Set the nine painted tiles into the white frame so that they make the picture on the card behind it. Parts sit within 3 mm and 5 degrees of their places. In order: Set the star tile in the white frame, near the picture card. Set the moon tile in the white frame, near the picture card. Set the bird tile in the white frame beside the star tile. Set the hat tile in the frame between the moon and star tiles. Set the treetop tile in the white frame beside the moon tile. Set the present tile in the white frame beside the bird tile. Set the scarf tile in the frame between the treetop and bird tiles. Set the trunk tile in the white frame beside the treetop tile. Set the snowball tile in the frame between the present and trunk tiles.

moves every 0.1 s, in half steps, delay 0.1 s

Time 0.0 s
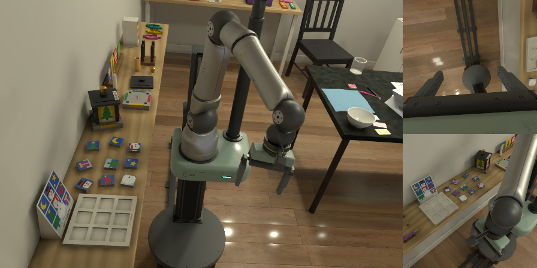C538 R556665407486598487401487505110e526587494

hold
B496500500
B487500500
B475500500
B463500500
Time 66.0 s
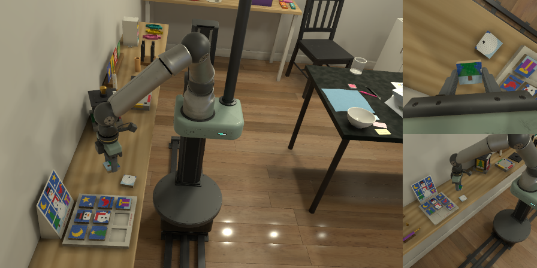C538 R440716468500600500562500421047e506613510

R517494445498436501500
R514496444497436499500e493514487
R514496444500436500500e492518484
R517498445500436500500
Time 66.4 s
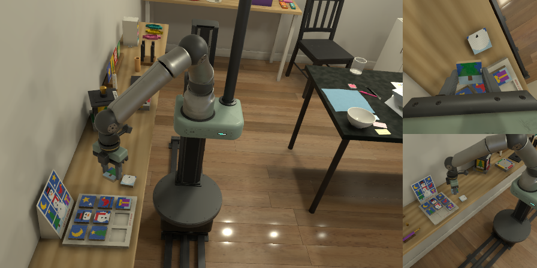C538 R444715454500600500594500465047e504616507

R513498447500438500500
R513500447500438500500
R514502444500436500500
R515500446500436500500
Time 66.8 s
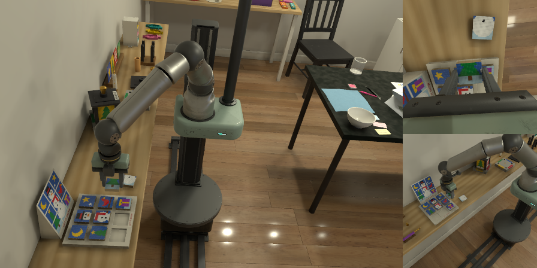C538 R447715442500600500599500514047e501621504

R515502446500438500500
R515504446498438501500
R514506444498436501500
R515506446500436500500
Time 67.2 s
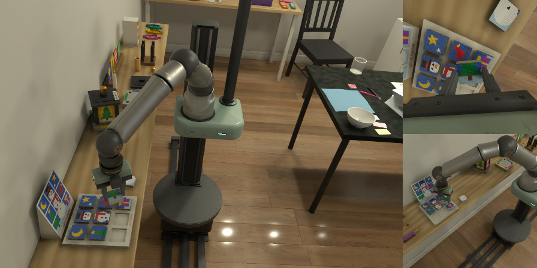C538 R451715430500600500580500560047e497627500

R515506446500436500500e489540474
R515508446500438500500e488546472
R515510446499438498500e486550473
R512514449499442498500e485554476
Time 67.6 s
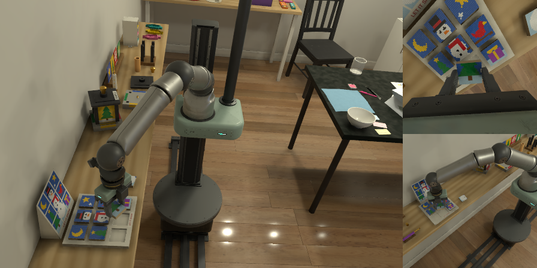C538 R454717418500600501542500591047e494637494

R511516454498448501500
R510516463498458501500
R509514471500466500500
R504516482500478500500
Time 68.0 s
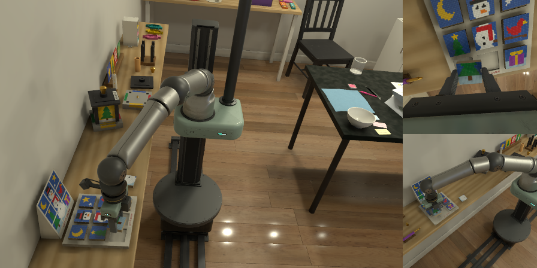C538 R456720408500600500506500600047e492648490

R501516491500490500500
R501508496498496501500
hold
R500500500500500500500
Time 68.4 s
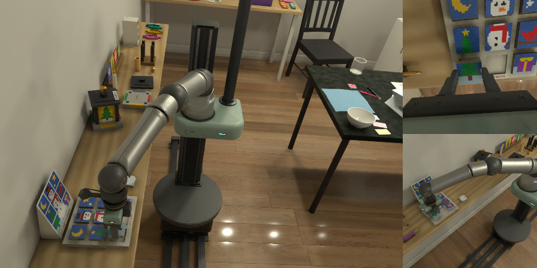C538 R457723406500600500498500600047e491650489

hold
hold
R501508502
R502518499
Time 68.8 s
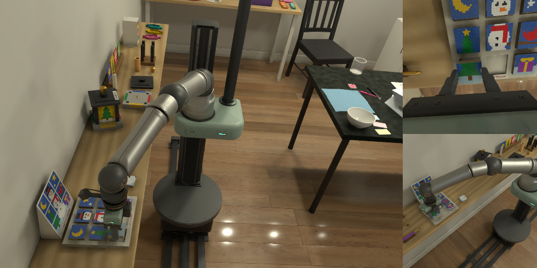C538 R457723406500600500498500600047e491651489

R502520499
R500518500
R500514500
R500510500
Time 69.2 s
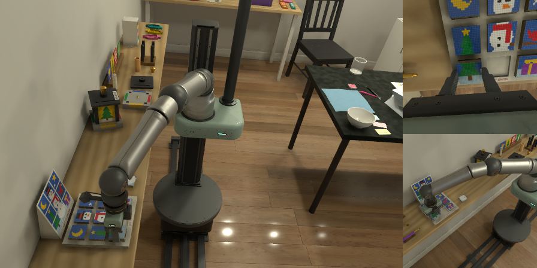C538 R457727406500600500498500600047e491652489

R500508500
R500510500
hold
hold
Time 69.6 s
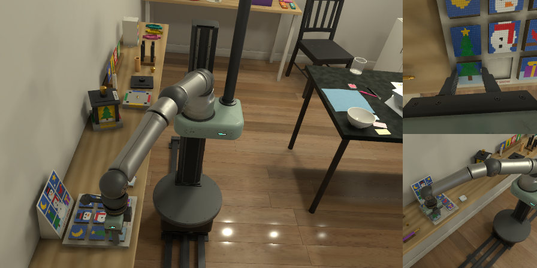C538 R457729406500600500498500600047e491652488

R500502500500500500510
R500502500500500500505
hold
hold
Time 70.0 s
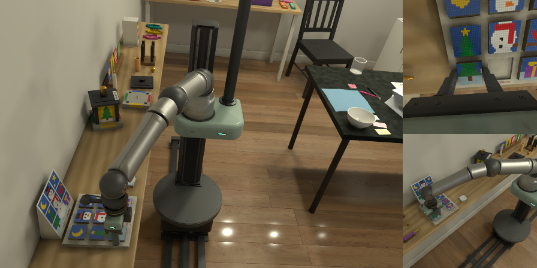C538 R457729406500600500498500600052e491653488

R500494500
R500482500
R504468505501500502514
R510454516501500508500
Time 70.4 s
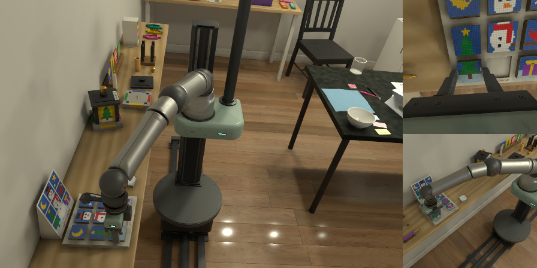C538 R457725407499600500498500600056e492650489

R520450533500502517500
R531458553499504528500
R540470571502504535500
R545478580501504540500
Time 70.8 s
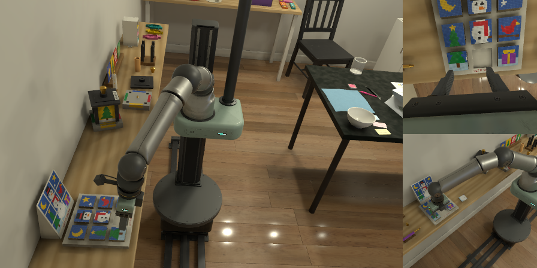C538 R464716418480598500500500600066e507628497

R547486585502504542500
R548492589503504544500e623452544
R550498588503506545500
R553502590503506545500
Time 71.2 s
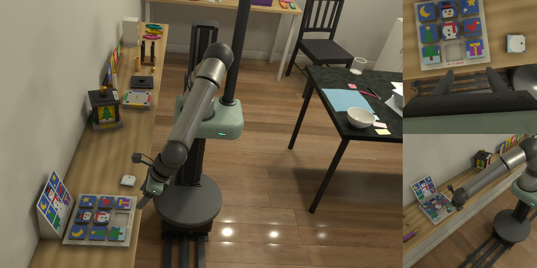C538 R474714437450586502504500600066e533616507

R549508587503506545500
R545512580504506543500
R538516567504504537500
R529520553504502528500
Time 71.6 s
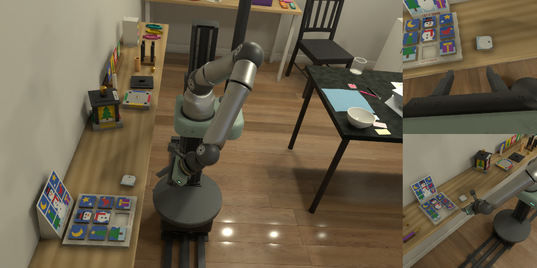C538 R483716453428569505507500600066e553618513

R521522537502502518500
R511520519501502510500
R505514507500502506500
hold
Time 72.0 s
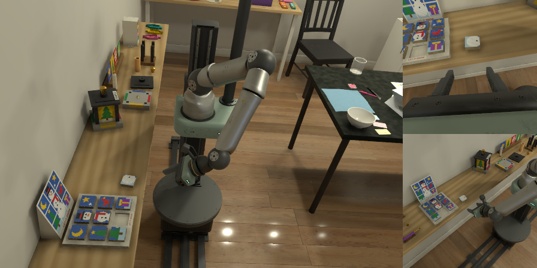C538 R487721460420560507508500600066e565624515

hold
hold
R488498502
R472494505e492498496
R444490509e484498491
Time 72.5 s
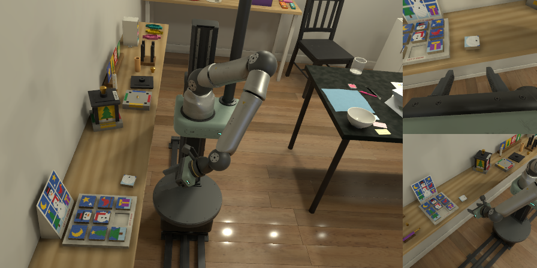C538 R485721461420559507509500600066e566625514

R422490513500502500500
R403490515
R400492516500502500500
R412498516501502502500
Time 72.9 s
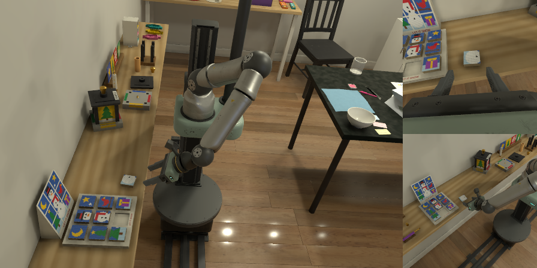C538 R467719463420559508510500600066e557624510

R432506511
R460514506
R480516503
hold
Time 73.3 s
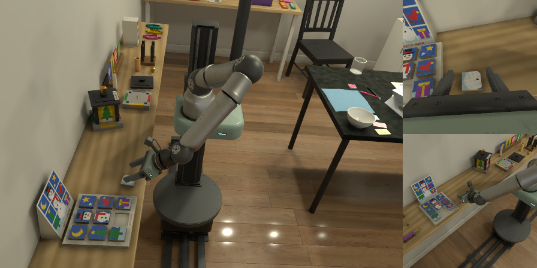C538 R454720465419558509511500599066e553627505

R500502500
hold
hold
R500512500
R500526500
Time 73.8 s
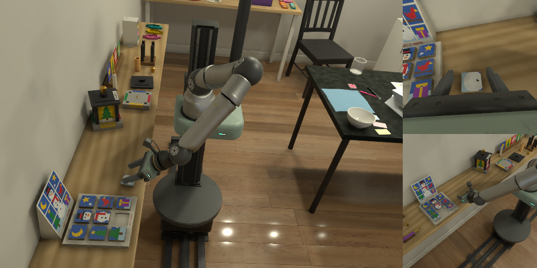C538 R454721466419558509511500599066e553628504

R500530500500502500500
R501528502
R500522500
R500514500
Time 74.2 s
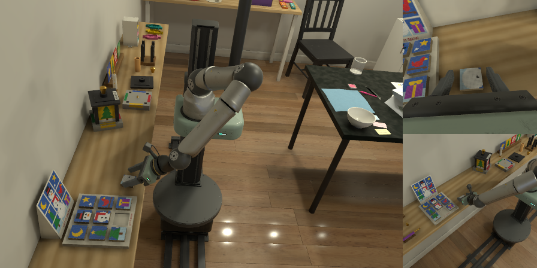C538 R454728466419558509512500599066e554633501

R500508500
hold
hold
R500500500500500500469
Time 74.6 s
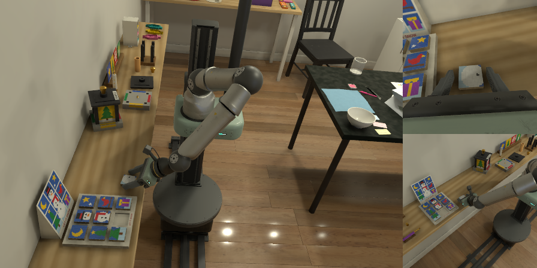C538 R454729466419558509512500599066e554634501

hold
hold
hold
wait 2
R500486500
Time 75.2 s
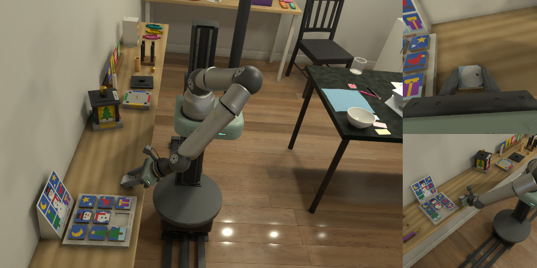C538 R454729466419558509512500599046e554634501

R499472498499498498500
R500458489500486494500e497460527
R502448474499472492500e494448538
R503454459500456489500e482442540
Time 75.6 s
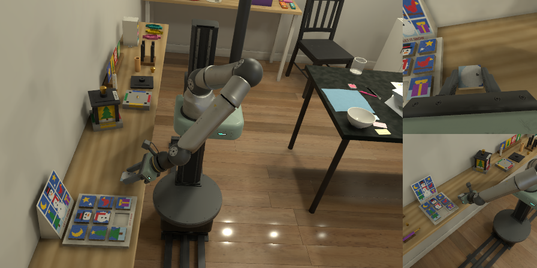C538 R454722464421561503504500600046e553628504

R500468447501444485500e472446535
R502480440504438486500
R504486439503434490500
R504490439502434493500
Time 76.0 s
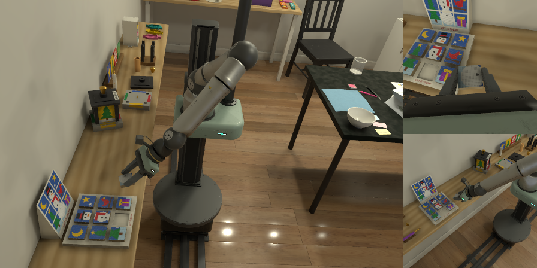C538 R454715450435569468455500589046e546616512

R505494441501436496500
R505498441500436500500
R504502439499436503500
R502506440495438504500e475538458
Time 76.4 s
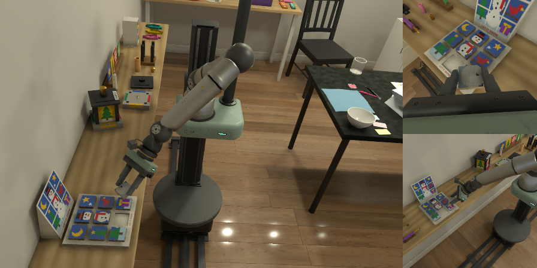C538 R456714437459570442418499557046e544620507

R503508442491438503500e461540454
R504510446486442503500
R504514450486448503500
R503518459488456502500
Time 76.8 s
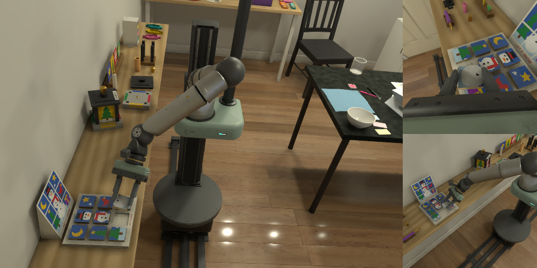C538 R457717425487563424401500517046e534629497

R500520470487466500500
R500518481491480499500
R500516489496490499500
R501510496
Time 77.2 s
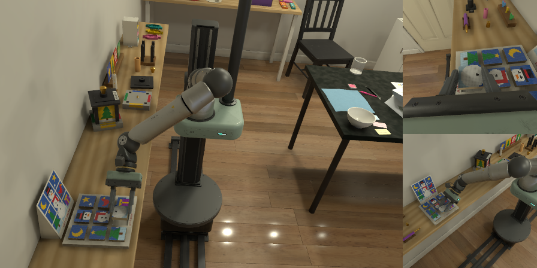C538 R457721420501558419400500499046e526635492

R499504498
R500500500500500500500
hold
hold
R500508500
